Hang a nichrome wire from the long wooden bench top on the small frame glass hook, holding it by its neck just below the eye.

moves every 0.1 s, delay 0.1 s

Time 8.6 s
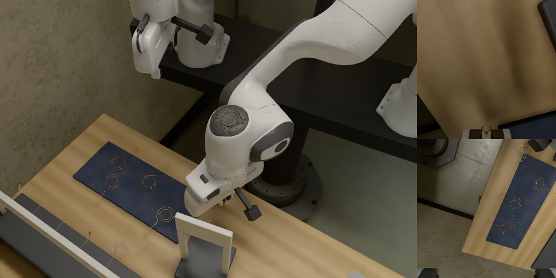C552 R474632405503600495479496402080e498557523 L505701361500600500427500432007e593590410

L487513496500481500500e486516503
L492515497499487500500
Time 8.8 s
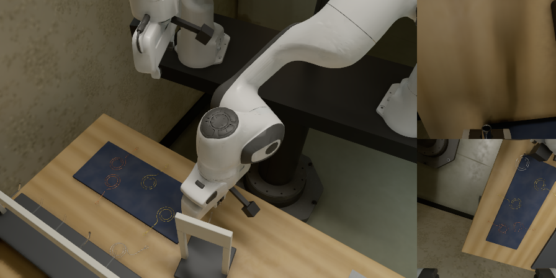C552 R474632405503600495479496402080e498557523 L501703360501600500440501420007e589593411

L494514499499492501500
L498511498
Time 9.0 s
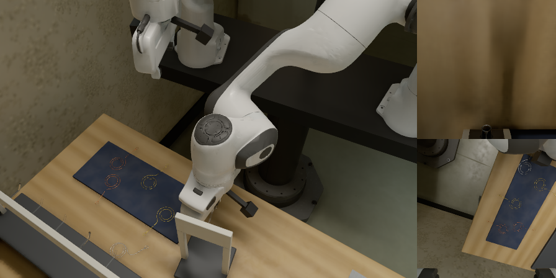C552 R474632405503600495479496402080e498557523 L500707360501600500448500415007e588596411

L499507499500499500500
hold
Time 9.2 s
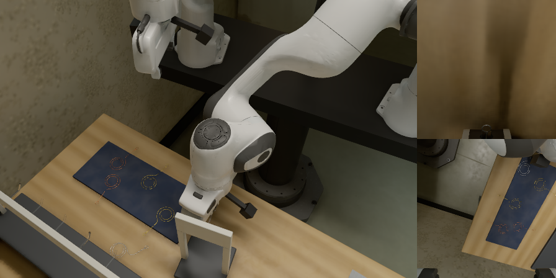C552 R474632405503600495479496402080e498557523 L499709359500600500449500414007e587597410

hold
hold
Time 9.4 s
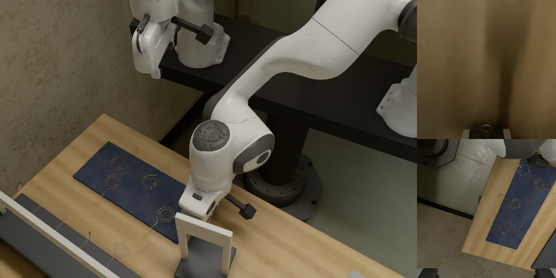C552 R474632405503600495479496402080e498557523 L499709359500600500450500414007e587597410

hold
L500500500500500500504
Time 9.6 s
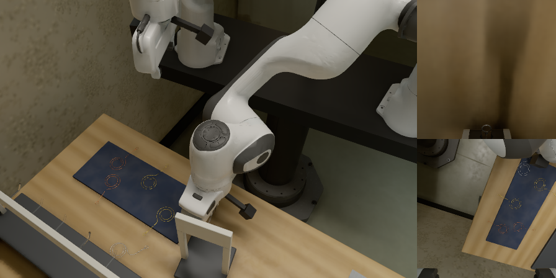C552 R474632405503600495479496402080e498557523 L499709359500600500450500414007e587597410

hold
L498499500
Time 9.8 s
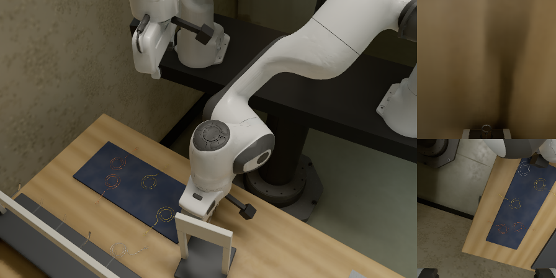C552 R474632405503600495479496402080e498557523 L499709359500600500450500414007e587597410

L496497502
L496497503500500500489
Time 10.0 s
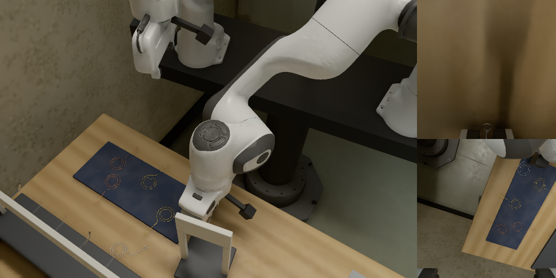C552 R474632405503600495479496402080e498557523 L499709359500600500450500414011e587597411

hold
L499500500
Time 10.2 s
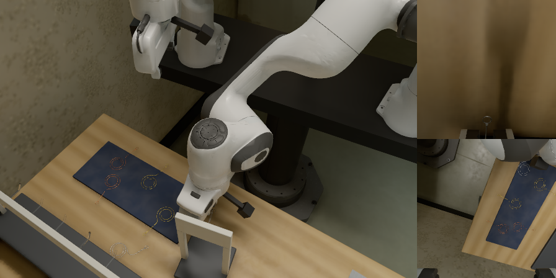C552 R474632405503600495479496402080e498557523 L498708360500600500450500414011e587597411

L500500500
L500500500500500500509
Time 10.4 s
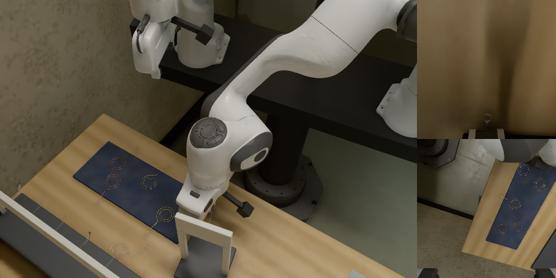C552 R474632405503600495479496402080e498557523 L498708360500600500450500414000e587597411

hold
L500500500
